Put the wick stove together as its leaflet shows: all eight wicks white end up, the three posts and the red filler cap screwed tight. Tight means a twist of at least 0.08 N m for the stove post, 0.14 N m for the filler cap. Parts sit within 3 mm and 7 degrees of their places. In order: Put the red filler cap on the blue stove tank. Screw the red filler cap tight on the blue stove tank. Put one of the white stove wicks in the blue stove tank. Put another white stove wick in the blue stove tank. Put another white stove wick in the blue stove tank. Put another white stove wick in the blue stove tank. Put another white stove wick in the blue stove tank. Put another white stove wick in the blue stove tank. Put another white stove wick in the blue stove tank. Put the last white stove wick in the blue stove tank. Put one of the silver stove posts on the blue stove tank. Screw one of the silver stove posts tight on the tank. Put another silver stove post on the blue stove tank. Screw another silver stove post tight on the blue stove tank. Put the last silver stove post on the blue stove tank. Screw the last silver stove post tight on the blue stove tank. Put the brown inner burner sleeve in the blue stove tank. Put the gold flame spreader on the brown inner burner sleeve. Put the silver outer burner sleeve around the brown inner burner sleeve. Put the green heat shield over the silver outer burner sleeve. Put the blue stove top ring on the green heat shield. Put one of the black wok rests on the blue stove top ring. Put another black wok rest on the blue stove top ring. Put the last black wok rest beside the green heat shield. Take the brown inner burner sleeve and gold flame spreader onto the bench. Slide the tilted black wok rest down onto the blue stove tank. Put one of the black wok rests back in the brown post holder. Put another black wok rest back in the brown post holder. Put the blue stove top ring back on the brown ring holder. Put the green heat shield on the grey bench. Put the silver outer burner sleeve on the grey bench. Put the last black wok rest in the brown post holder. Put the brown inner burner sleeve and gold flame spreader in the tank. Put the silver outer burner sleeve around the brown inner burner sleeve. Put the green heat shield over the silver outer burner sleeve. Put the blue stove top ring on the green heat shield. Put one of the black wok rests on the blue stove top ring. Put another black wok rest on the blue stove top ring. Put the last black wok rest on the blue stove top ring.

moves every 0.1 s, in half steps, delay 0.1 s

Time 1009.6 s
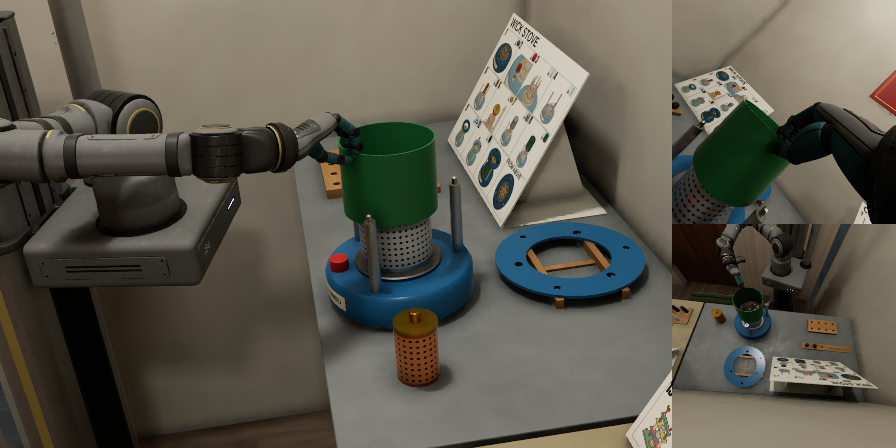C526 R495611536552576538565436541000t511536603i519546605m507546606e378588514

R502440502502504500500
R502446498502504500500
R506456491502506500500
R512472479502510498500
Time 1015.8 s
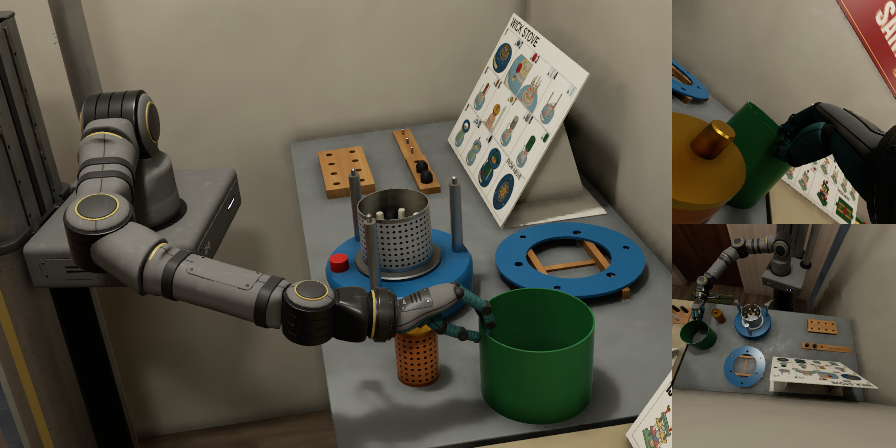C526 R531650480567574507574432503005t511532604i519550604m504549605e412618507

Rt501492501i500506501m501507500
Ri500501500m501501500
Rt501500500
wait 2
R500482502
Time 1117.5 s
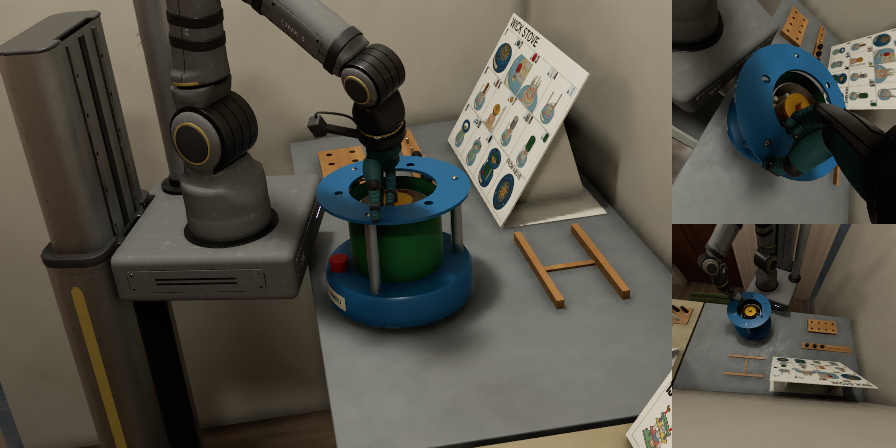C526 R504630526490594468523533592031t513514604i519561605m505557605e448539553

Rt500503500i500499500m500499500
Rt500499500i500501500m500501500
Rt500499500i500502500m500501500
Rt501498500i500502500m500502499
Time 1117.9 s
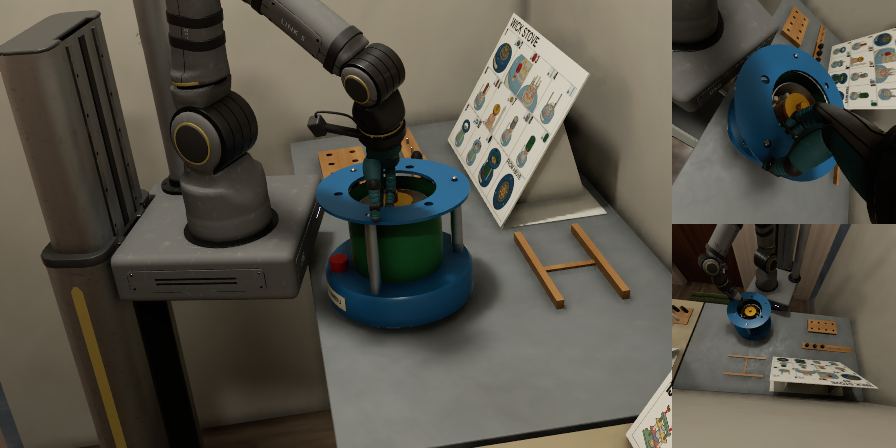C526 R504630526490594468523534591033t513513604i519561605m505557606e448539553

Rt501498500i500503500m500502499
Rt501494500i500507500m500507499
Rt500490500i500514501m500516500
Rt500489500i501516501m500517500
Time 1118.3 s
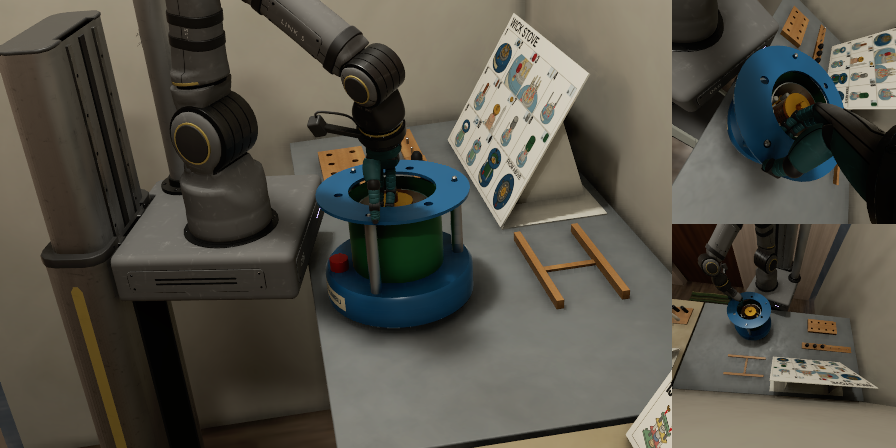C526 R504630526490594468523534591037t513511604i519562604m505561605e448539553

Rt500496500i501507500m500518500
Rt500502500i501500500m500509500
Ri500497500m500499500
Rm500495501
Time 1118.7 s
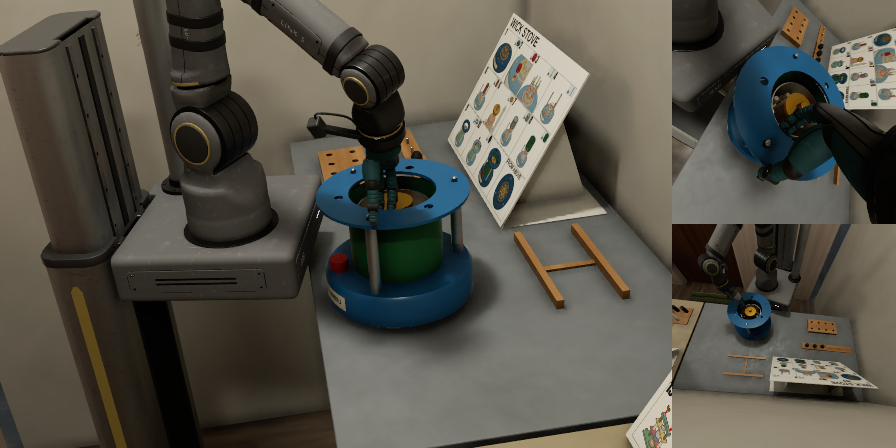C526 R504630526490594468523533592061t513503604i520575605m505578605e448539553

hold
Rm500497500
hold
hold
R502480500t500505500i500495500m500495500
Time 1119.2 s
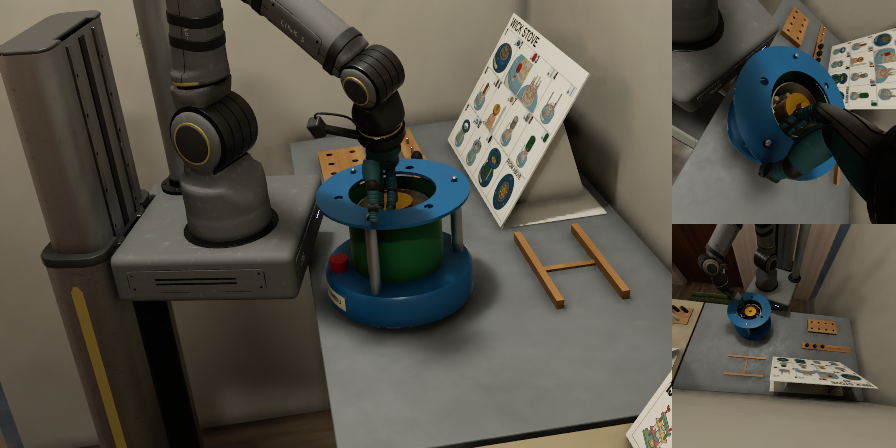C526 R504630526490594468523533592054t513506604i520573605m505573605e448539553

R502462500i500490500
R509452506500504500500t500505500i500495500m500495500
R518458517502508500500t500505500i500495500m500495500
R533474534504514499500i500497500m500495500
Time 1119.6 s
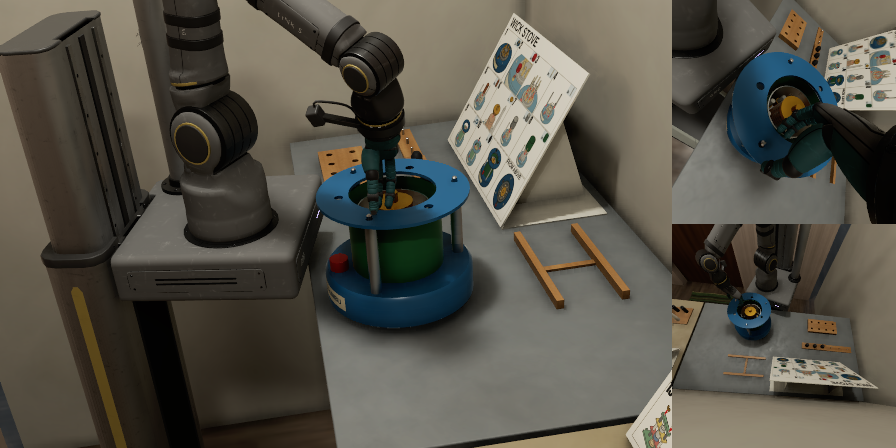C526 R504625527490594468523533591044t513510604i520566605m505568605e446539554

R547486550506520499500t500504500
R562494565506528499500t500502500m500499500
R573494577507534496500t500507499i500496499m500497499
R581496590507538495500t500501500i500499500m500499500
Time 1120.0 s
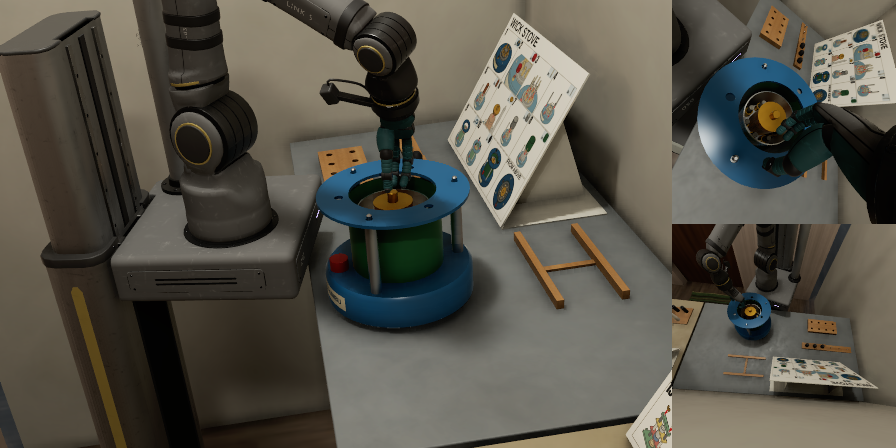C526 R511621535487595472533531589036t513514604i520563605m505564605e447539554

R582498596509540494500i500501500
R577500591509538494500
R567504582507534495500
R555504569507528493500
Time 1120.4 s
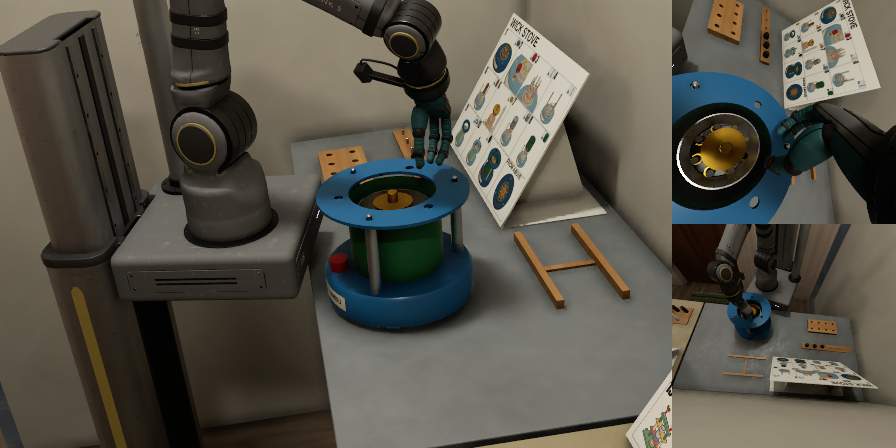C526 R525621551484596479554526580034t513516604i520563605m505563605e451539554

R543506553505522495500
R527502531503514495500
hold
hold
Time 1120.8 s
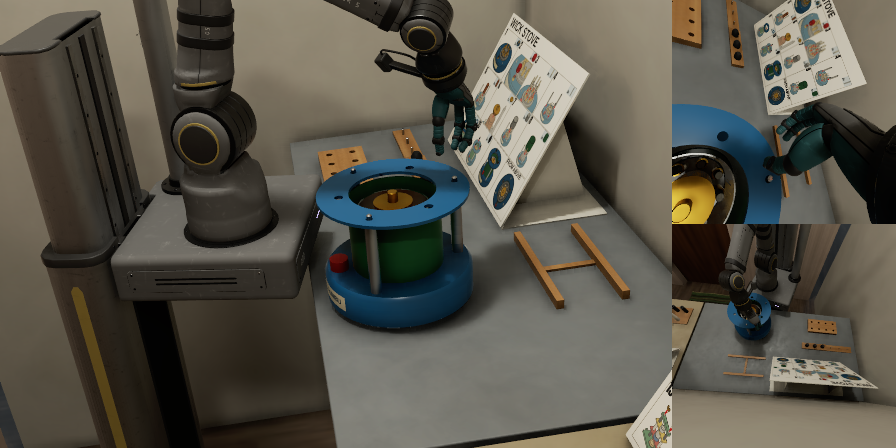C526 R533622562483597485566523572035t513515604i520563605m505563605e455539554

hold
hold
hold
hold
B497501500
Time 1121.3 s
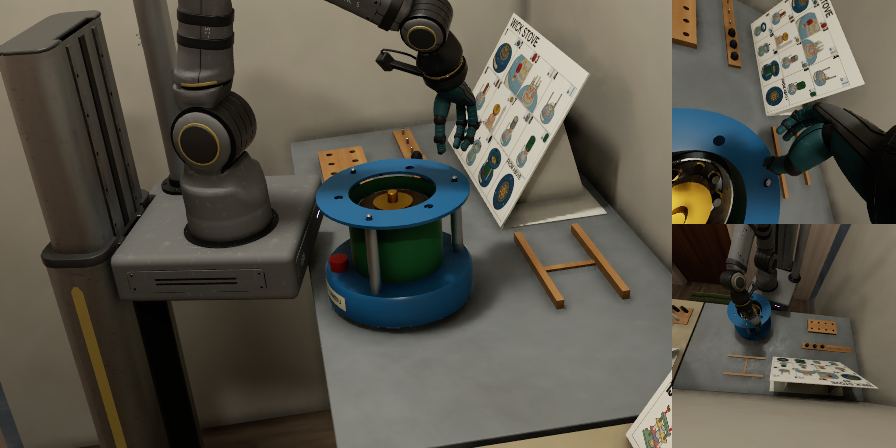C526 R534622562484598485567522571035t513515604i520563605m505563605e454539554

B486504500
B471507500
R494498501 B456511500
B446514500
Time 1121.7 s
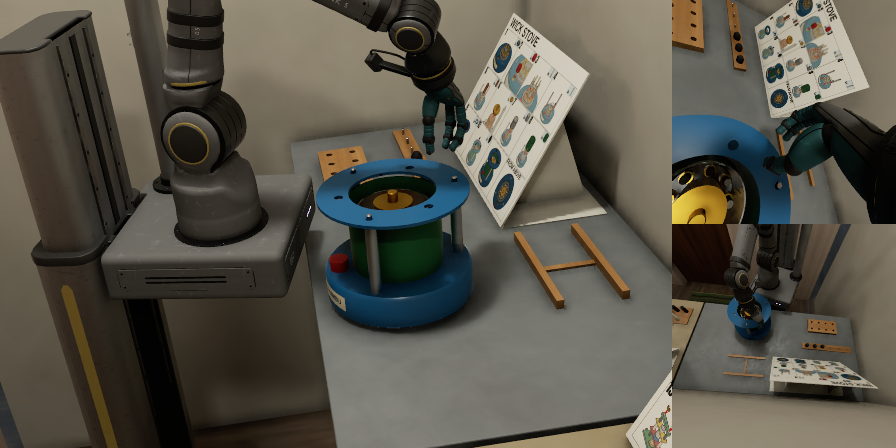C526 R527622565484598485566522571035t513515604i520563605m505563605e449539556

B441515499
B442515499
B448514500
B458511500
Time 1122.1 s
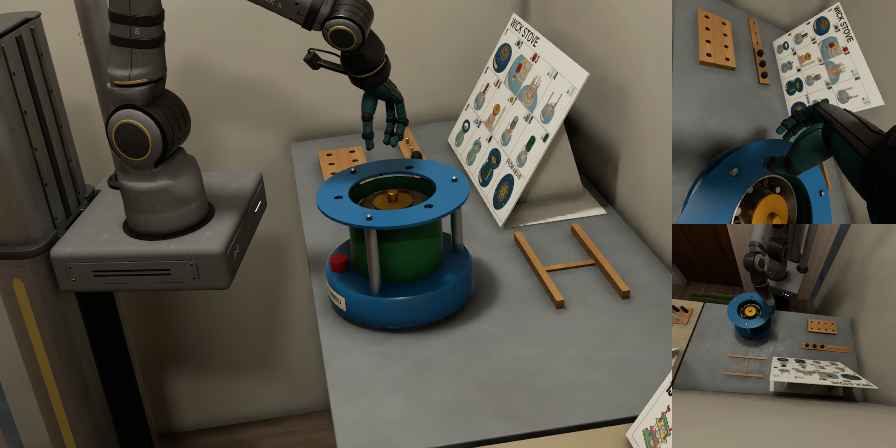C526 R504622573484598485567522571035t513515604i520563605m505563605e428539565

B472507500
hold
hold
hold
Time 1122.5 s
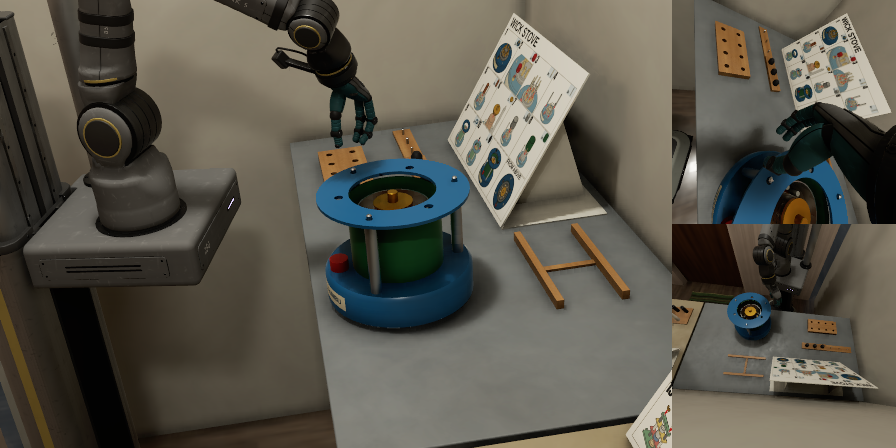C526 R495622577485598485567522571035t513515604i520563605m505563605e416539569

hold
hold
hold
hold
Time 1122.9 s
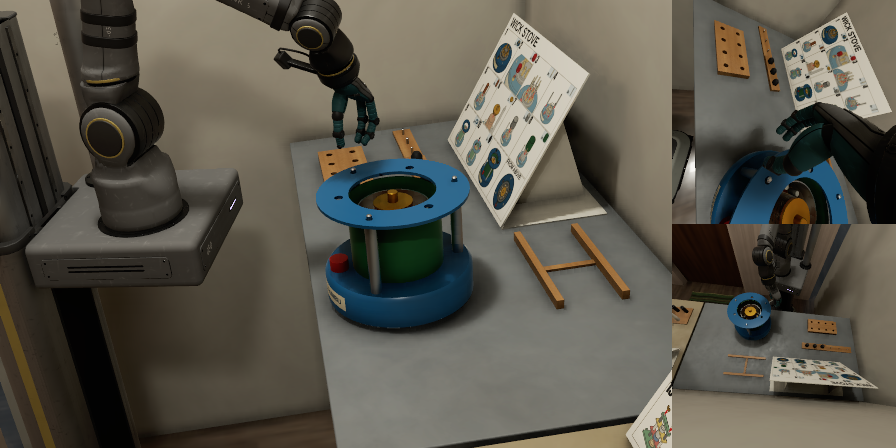C526 R495622577484598485567522571035t513515604i520563605m505563605e416539569

R508506511502506500500
R515512524502512498500
R523522542504518497500
R529528553503524495500
R536534566505530495500
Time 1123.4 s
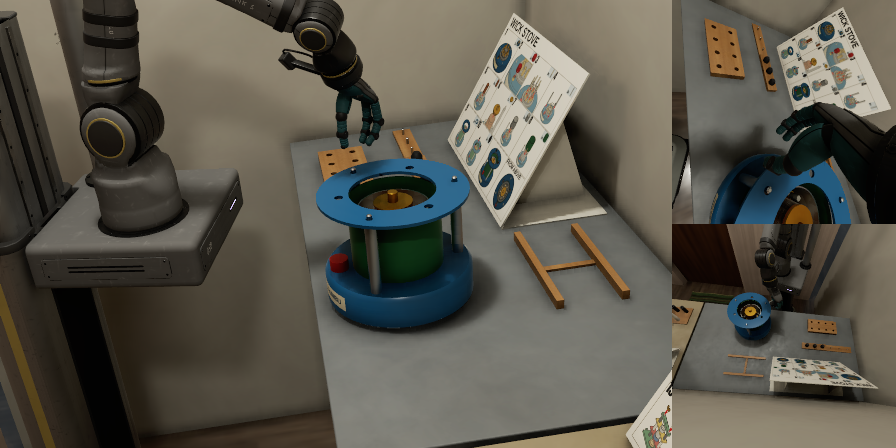C526 R497624581484598486571521567035t513515604i520563605m505563605e417539569

R542538575505534493500
R548542584504538491500
R551546590504540489500
R550548594504542489500
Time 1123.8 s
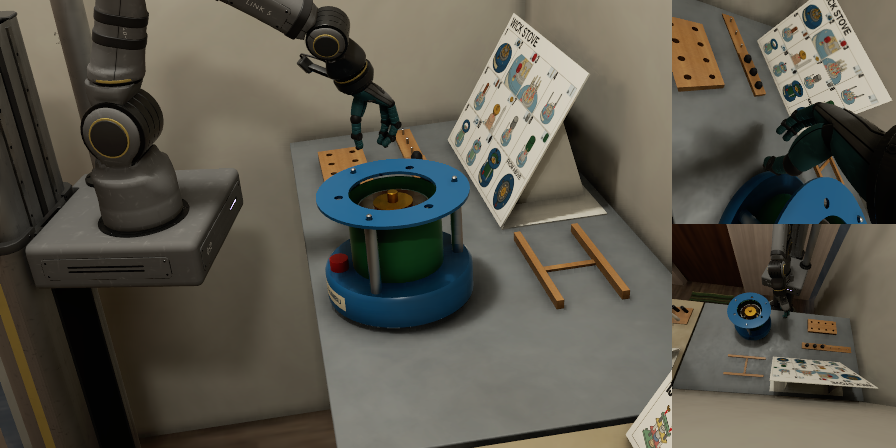C526 R504630594485599492583517553035t513515604i520563605m505563605e424541570

R550546594504540489500
R550546594504540489500
R551546594504542489500
R551548594502542487500
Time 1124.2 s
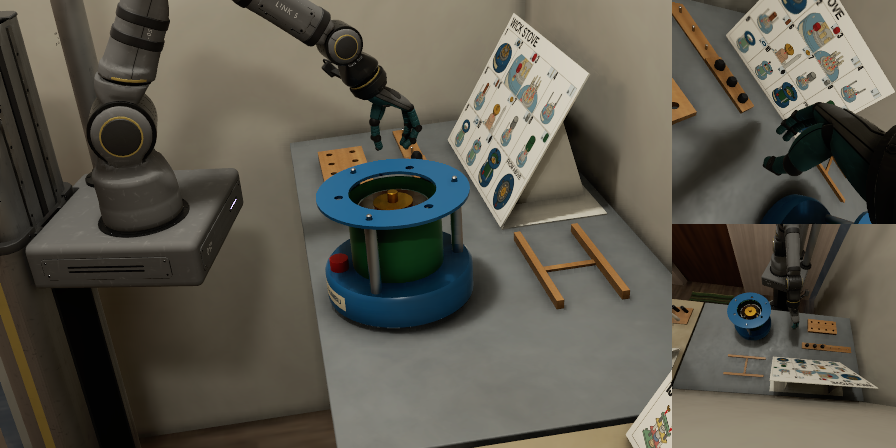C526 R513639610489599497595511531035t513515604i520563605m505563605e434545578

R549546592502542487500
R546542587500538488500
R542538579500536488500
R538536566498530490500
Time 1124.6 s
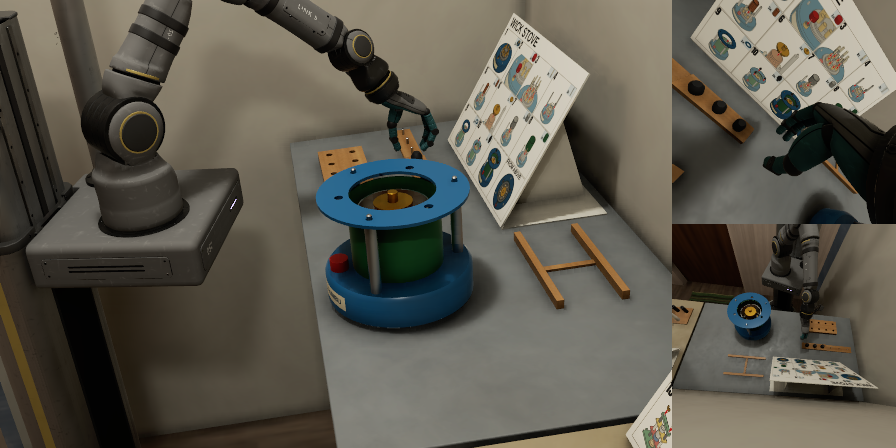C526 R522647627494600500600506506035t513515604i520563605m505563605e439554597

R531534553498526492500
R521530534501518494500
R512526520501510496500
R506516509
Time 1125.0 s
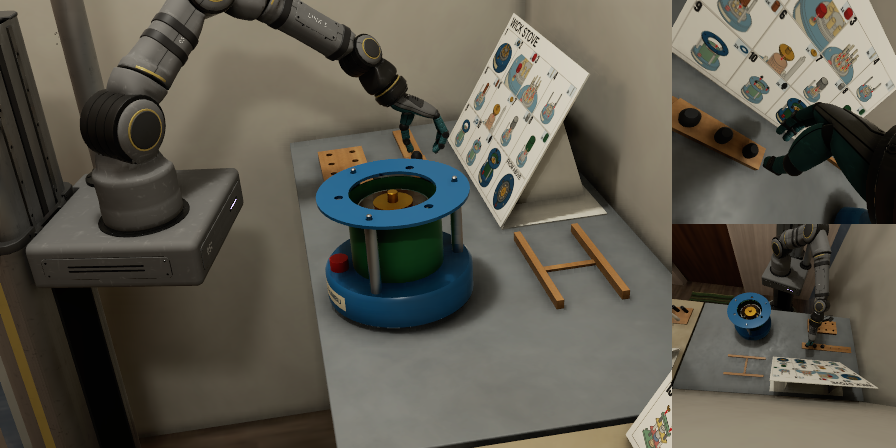C526 R527654637499600500599501490035t513515604i520563605m505563605e441564610

R504510501500502498500
R502504500
hold
hold
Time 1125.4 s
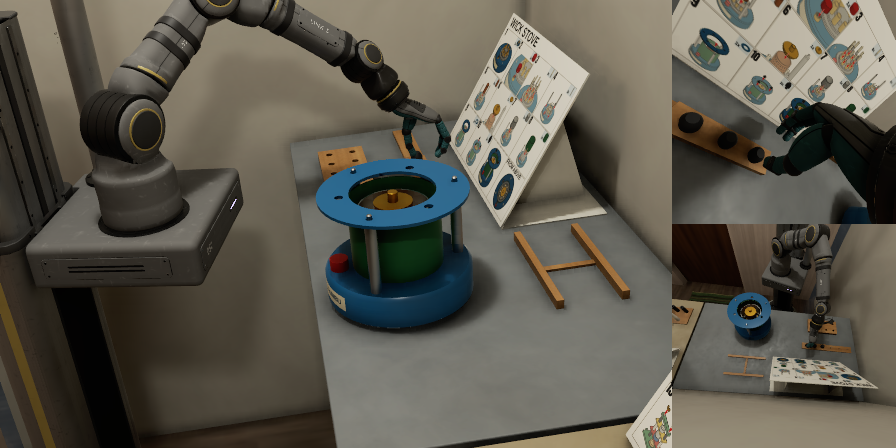C526 R528656639500600500599500488035t513515604i520563605m505563605e441567612

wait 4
R500498498
hold
hold
R500510498
R500522498
R500538498
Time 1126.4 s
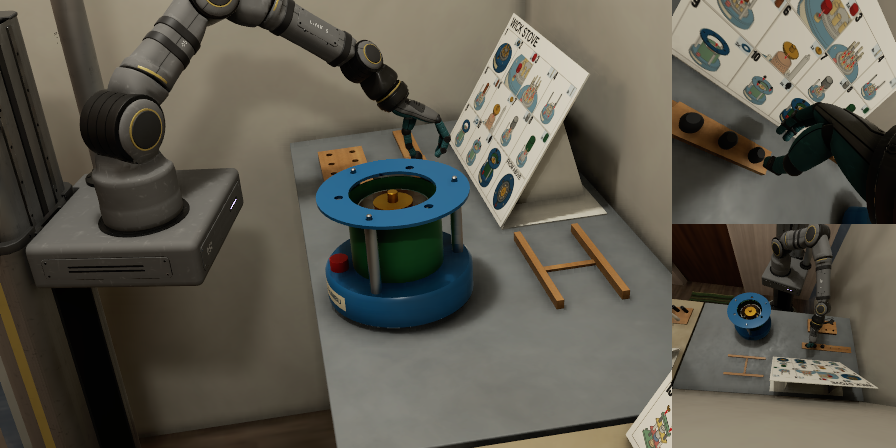C526 R528657639500600500599500488035t513515604i520563605m505563605e441567612

R500546498
R500548498
R500544498t500503500i500497500m500497500
R500534498t500505500i500495500m500495500
